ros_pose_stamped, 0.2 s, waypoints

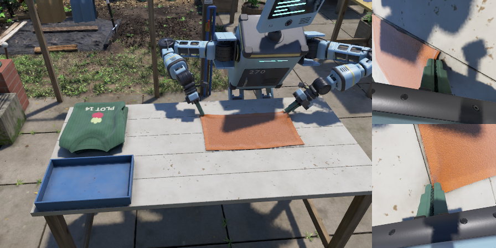R 347 -396 820, 37 42 -83, 92 -6 38, 3. L 366 67 826, 2 -72 -70, -1 70 -72, 3. Base. Camera 1657 -567 1798, -78 5 -63, 7 100 0
right_pose: {position: {x: 0.3465, y: -0.3958, z: 0.8196}, orientation: {x: -0.667, y: -0.685, z: -0.293, w: 0.013}}
right_gripper: {position: 0.0031}
left_pose: {position: {x: 0.3656, y: 0.0674, z: 0.8263}, orientation: {x: -0.007, y: 0.921, z: -0.389, w: 0.008}}
left_gripper: {position: 0.0026}
base: {forward: 0.0000, left: 0.0000, turn_left: 0.000}

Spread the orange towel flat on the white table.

right_pose: {position: {x: 0.3454, y: -0.3958, z: 0.8178}, orientation: {x: -0.669, y: -0.683, z: -0.295, w: 0.013}}
right_gripper: {position: 0.0022}
left_pose: {position: {x: 0.3643, y: 0.0674, z: 0.8261}, orientation: {x: -0.006, y: 0.920, z: -0.391, w: 0.005}}
left_gripper: {position: 0.0005}
base: {forward: -0.0003, left: -0.0003, turn_left: 0.000}
